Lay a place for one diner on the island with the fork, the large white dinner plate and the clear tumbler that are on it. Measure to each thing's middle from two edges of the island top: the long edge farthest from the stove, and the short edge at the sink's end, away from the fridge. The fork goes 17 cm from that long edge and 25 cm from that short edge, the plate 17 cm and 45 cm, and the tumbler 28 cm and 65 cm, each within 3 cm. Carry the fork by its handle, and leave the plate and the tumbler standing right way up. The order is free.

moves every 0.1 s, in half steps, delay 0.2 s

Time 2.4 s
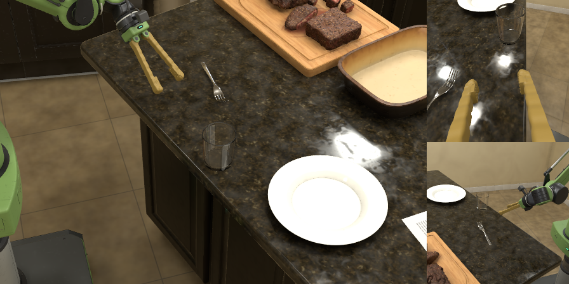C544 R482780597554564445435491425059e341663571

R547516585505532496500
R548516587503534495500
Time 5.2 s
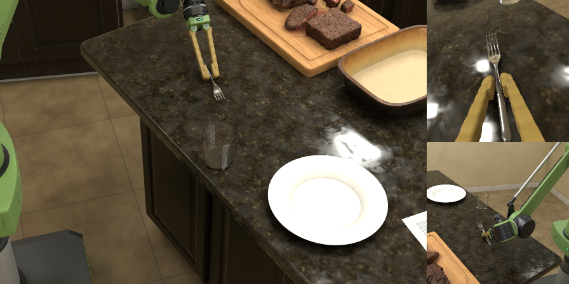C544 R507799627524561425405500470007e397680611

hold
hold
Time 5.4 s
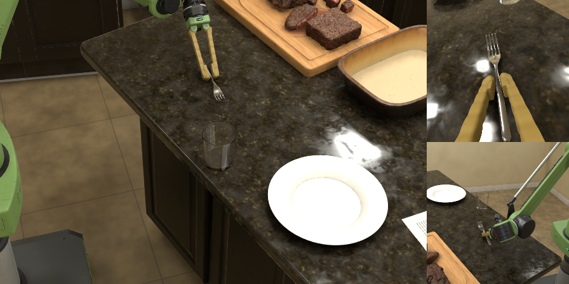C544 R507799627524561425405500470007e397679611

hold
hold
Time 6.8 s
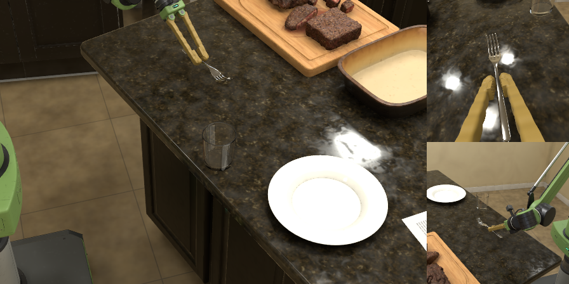C544 R500787631554561443427500431006e376669599

R462492519501436497500
R460494520501438497500
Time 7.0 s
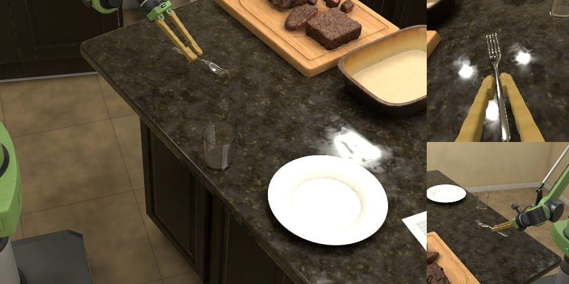C544 R496786633566562457445500416006e367666592

R460498518502438499500
R462504519500440500500
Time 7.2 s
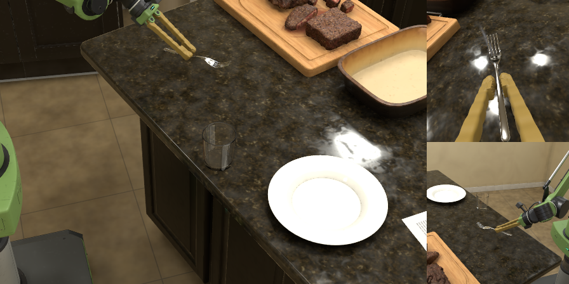C544 R492786635574561473466500406006e358664584

R465508516502446499500
R469512515502454499500
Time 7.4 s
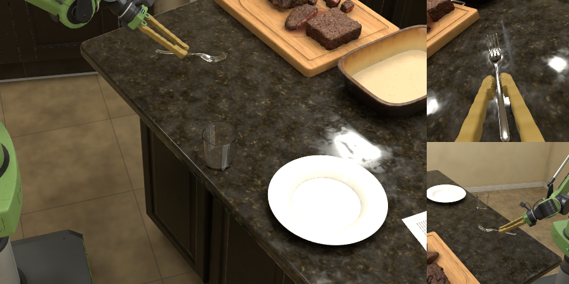C544 R488786637578561490488500401007e350663577

R472512511500462500500
R476514510500470500500
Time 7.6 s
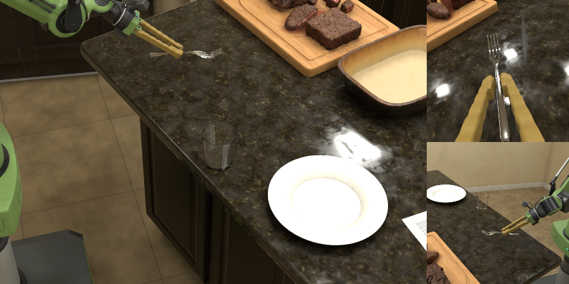C544 R485788639579561505507500400007e344663573

R482518508500474500500
R481522506500476500500
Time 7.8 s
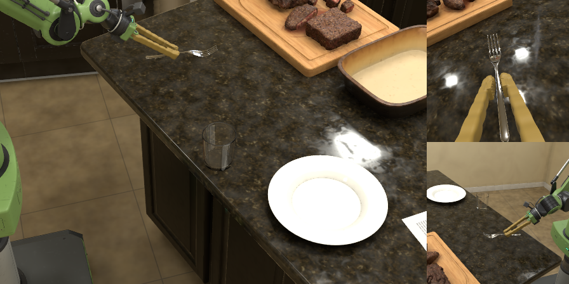C544 R482789640578561515520500402007e341663570

R484526508500482500500
R487524506500486500500
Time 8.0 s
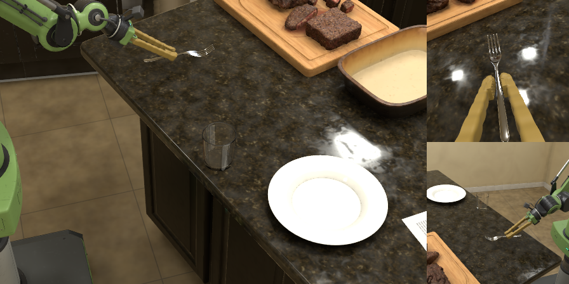C544 R480792641576561523529500404007e340663570

R491520505500490500500
R492514501501494502500
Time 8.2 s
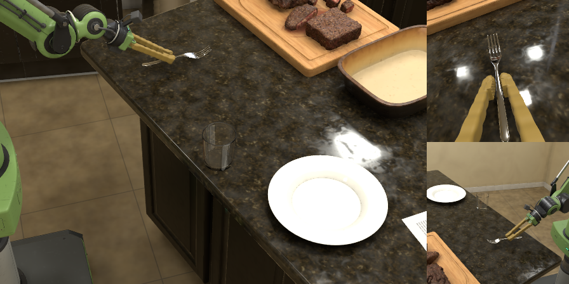C544 R479795642575561527534500406007e342663571

hold
hold
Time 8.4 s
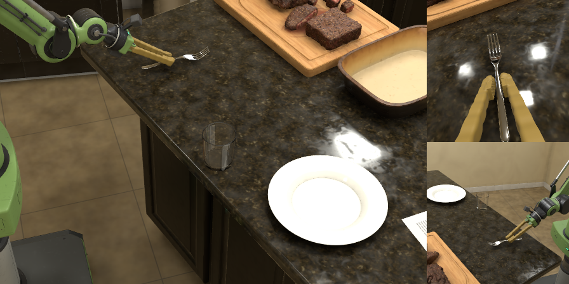C544 R478797642574561530538500407007e344663573

hold
hold
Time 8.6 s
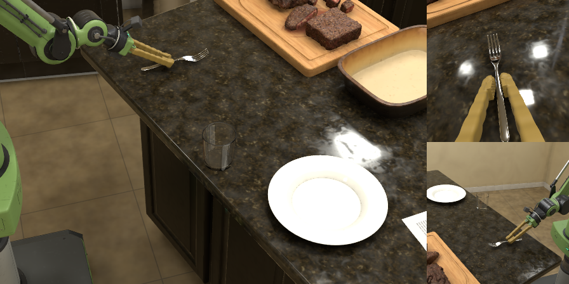C544 R478798642573561530538501408007e345663573

R497498499499500498519
hold
R498496501
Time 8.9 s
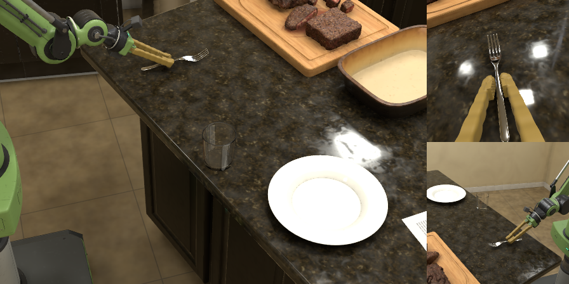C544 R478798642573561530538501408007e344663573

hold
hold
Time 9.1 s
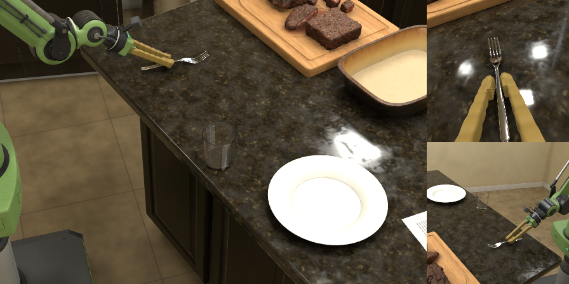C544 R478798642573561530538500408011e345663573

hold
hold
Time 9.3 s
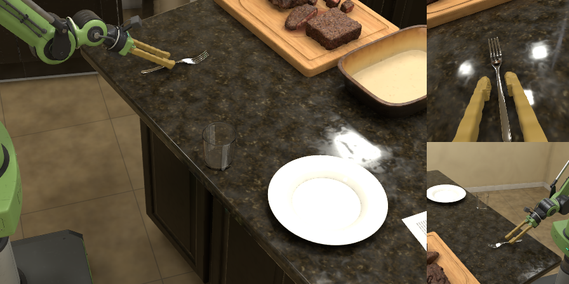C544 R478798642573561530538500408026e345663573

hold
R490476495
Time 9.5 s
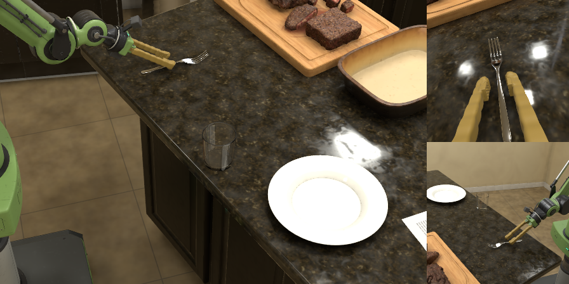C544 R478798642573561530538500408026e345663573

R483454487501502502500
R487438462499510503500
